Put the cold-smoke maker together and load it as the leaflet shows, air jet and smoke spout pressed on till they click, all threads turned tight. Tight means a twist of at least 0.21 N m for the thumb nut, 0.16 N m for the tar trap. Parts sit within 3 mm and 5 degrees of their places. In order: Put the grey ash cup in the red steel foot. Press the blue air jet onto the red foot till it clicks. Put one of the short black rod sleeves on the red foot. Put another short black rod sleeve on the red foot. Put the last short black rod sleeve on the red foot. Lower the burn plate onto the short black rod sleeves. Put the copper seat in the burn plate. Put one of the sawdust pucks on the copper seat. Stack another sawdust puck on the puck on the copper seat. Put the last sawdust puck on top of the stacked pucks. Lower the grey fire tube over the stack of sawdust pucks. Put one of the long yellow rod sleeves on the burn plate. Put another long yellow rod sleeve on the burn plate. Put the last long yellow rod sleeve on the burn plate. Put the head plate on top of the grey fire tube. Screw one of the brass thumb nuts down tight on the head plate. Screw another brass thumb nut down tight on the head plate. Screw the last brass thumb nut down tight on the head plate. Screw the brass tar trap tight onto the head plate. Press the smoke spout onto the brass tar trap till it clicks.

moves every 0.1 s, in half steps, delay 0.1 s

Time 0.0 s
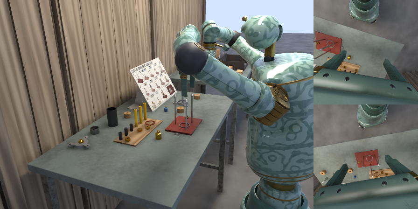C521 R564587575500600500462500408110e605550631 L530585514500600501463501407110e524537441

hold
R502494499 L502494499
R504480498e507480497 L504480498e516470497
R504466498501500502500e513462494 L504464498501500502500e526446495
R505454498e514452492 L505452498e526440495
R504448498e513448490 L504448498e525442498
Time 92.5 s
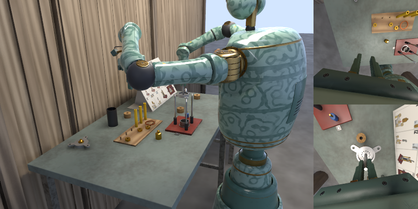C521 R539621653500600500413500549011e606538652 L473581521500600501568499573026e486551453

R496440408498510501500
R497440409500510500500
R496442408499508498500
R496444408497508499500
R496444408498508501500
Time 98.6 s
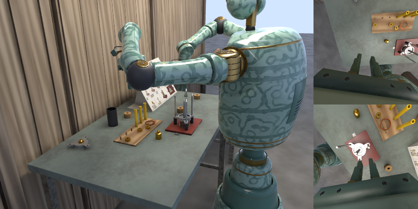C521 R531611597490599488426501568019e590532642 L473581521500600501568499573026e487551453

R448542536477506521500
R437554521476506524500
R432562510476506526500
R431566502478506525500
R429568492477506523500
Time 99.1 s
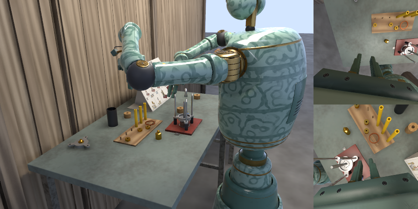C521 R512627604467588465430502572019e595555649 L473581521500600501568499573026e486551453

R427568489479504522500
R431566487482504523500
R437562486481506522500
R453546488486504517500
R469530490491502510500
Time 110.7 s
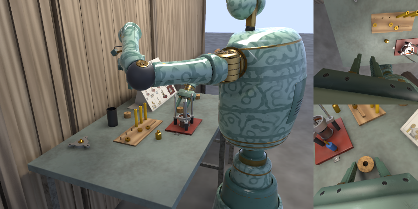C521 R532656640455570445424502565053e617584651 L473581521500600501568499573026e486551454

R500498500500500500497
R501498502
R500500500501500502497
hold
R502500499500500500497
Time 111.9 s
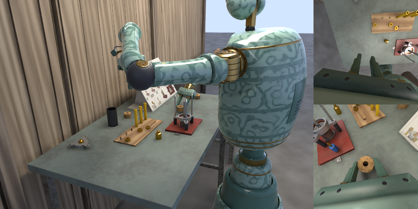C521 R532651639455570444423501564044e619580653 L473581521500600501568499573026e486551454

R499426444500474500500
R500424432500466500500
R501424428500462500500
R502426425499462498500e466458502
R501430423499462498500
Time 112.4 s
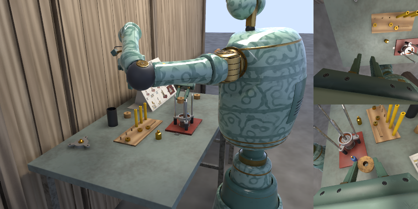C521 R532633624470570436410500543044e617572655 L473581521500600501568499573026e486551454

R500436426500462500500
R501442428498462501500
R502444429498462501500
R501454434500466500500
R501468443500472500500
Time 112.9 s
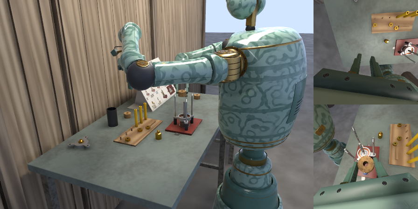C521 R533615602497571429400501504044e603562652 L473581521500600501568499573026e486551454

R501492462499482498500
R502514484500492500500
R502514495498496501500
hold
hold
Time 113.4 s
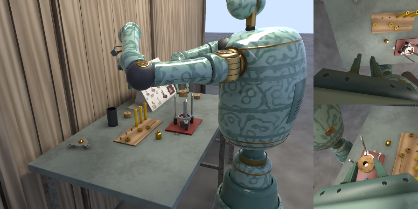C521 R533614595506570429400501492044e599562650 L473581521500600501568499573026e487551454

hold
R501500487
R502502471
R504502459
R504504455
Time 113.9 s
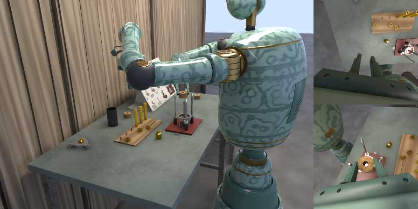C521 R533615590506570429400501492044e598563650 L473581521500600501568499573026e487551453

R504508459
R504512470
R503518483
R502526495
R500540500
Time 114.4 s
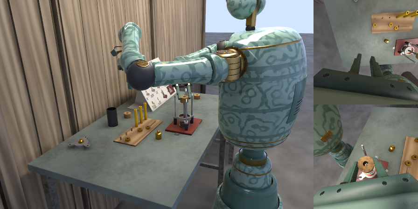C521 R534619583506570429400501492044e596565648 L473581521500600501568499573026e487551453

R500554500
R500562500
R500564500
R502558499
R503550501
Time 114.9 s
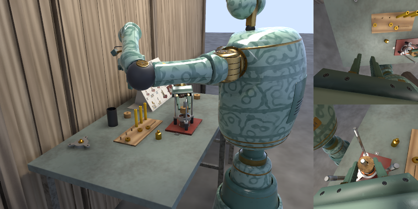C521 R534634583506570429400501492044e595573646 L473581521500600501568499573026e487551453

R502536499
R500520500
R500508500
hold
hold
R502500499500500500504
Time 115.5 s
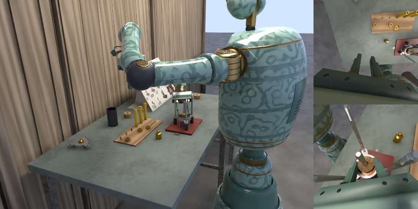C521 R534641583506570429400501492044e595578644 L473581521500600501568499573026e487551453

hold
hold
R500500500
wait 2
R500486509e501484506
R500472520
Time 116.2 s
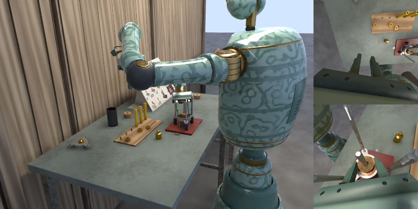C521 R534640584506570429400501492048e595577645 L473581521500600501568499573026e487551453

R498454536
R497442547
R496438554
R497442558500502500500
R505458566500510500500
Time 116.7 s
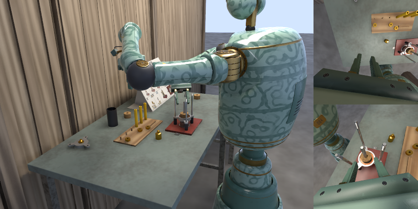C521 R533627595506570429400500492048e597569648 L473581521500600501568499573026e487551453

R515474572500518500514
R528494577499530498500
R537508584499540498500
R541516587500544500500
R542518589500546500500
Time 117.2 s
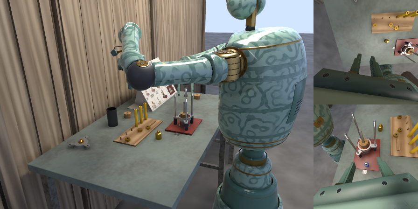C521 R540625619484570430403501524062e618566656 L473581521500600501568499573026e486551453

R541518587500546500500
R540520590500546500500
R540520591502546499500e570498500
R542520589502544499500e566492497
R542522589500544500500
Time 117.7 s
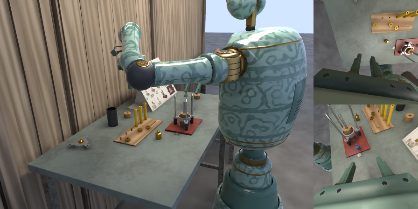C521 R550630642458570442420501560062e637567657 L473581521500600501568499573026e487551453

R542524591500544500500
R540526591500546500500
R542528591500546500500
R542528591503544501500
R543528592502544499500
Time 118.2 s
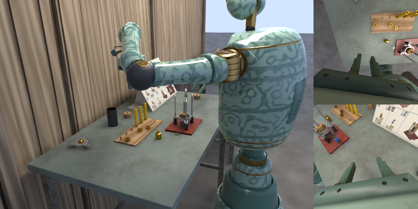C521 R561637668438570465452502588062e651567655 L473581521500600501568499573026e486551453

R542528591500544500500
R545530592500546500500
R543530588500544500500
R541528582500540500500
R532520562503532501500
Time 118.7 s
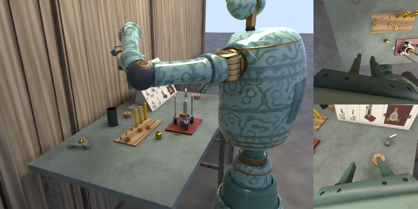C521 R572645693429570492492503600062e655570653 L473581521500600501568499573026e486551453

R519512538503520501500
R507506516
R502500504500502500500
R499500498
hold
hold
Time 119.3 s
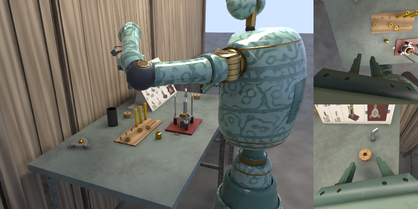C521 R576648700429570502505502600062e656572652 L473581521500600501568499573026e486551454

hold
hold
R499498498
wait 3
R489508500e485502505
R475520502
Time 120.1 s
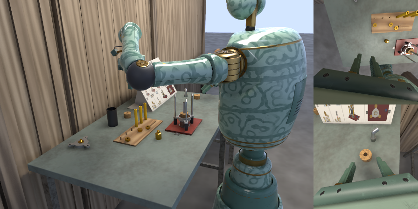C521 R575648700429570502505502600062e656572652 L473581521500600501568499573026e486551454

R464528503
R459534501
R465530500
R476520500
R489508500
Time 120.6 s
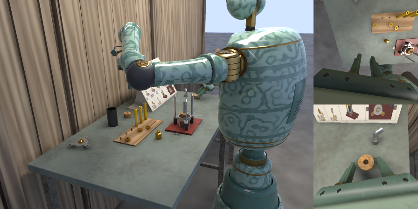C521 R566656701429570502505503600062e645578653 L473581521500600501568499573026e486551453

hold
hold
R500498500500502500497
hold
R500500500500500500497
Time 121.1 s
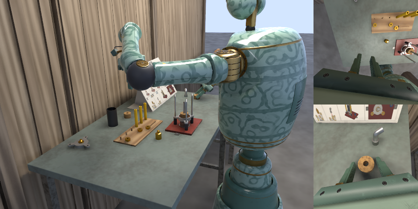C521 R565657701429570503506503600059e644579653 L473581521500600501568499573026e486551453

hold
R502500499500500500497
hold
R500498500500500500497
hold
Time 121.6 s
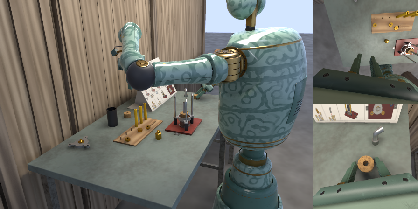C521 R565657701429570502506503600050e643579653 L473581521500600501568499573026e486551453

R499498498500500500497
hold
R502498499500500500497
hold
R500500500500500500497
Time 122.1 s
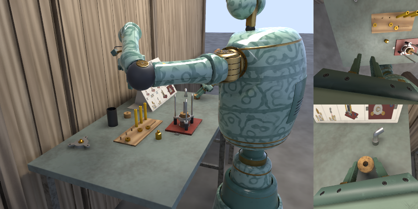C521 R565657701429570502506503600044e644579653 L473581521500600501568499573026e486551453

hold
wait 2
R502484499
R499466494500496500500
R490452472500486500500
R478448446500476500500
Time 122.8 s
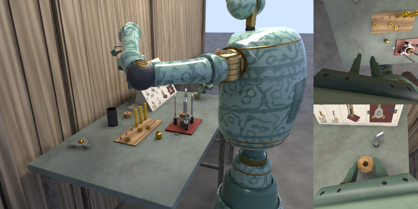C521 R564652699429570501503502600044e645576654 L473581521500600501568499573026e486551453

R473450424500466500500
R468454409500458500500
R465456402500454500500
R467456401500454500500
R466454399500454500500
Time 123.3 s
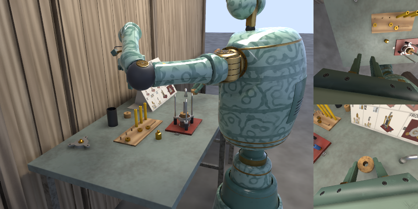C521 R557639676433570476468501595044e649569655 L473581521500600501568499573026e486551453

R466456399498454501500e477482508
R466458399498452501500
R467458401500452500500
R468460398500454500500
R469462400498454501500
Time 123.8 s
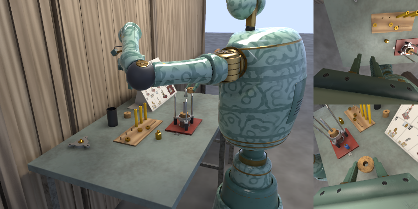C521 R548627649449571450431501572044e643564657 L473581521500600501568499573026e486551454

R470464402498454501500
R469464400500452500500
R471466401499454498500e428484499
R471466401500454500500e417482495
R471468401500452500500
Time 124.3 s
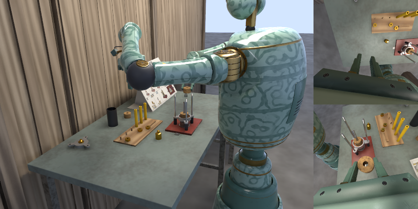C521 R540617619479571432405501531044e621561657 L473581521500600501568499573026e486551454

R470470404500454500500
R473474409498458501500
R476484421498462501500
R484504450500476500500
R494518476500488500500
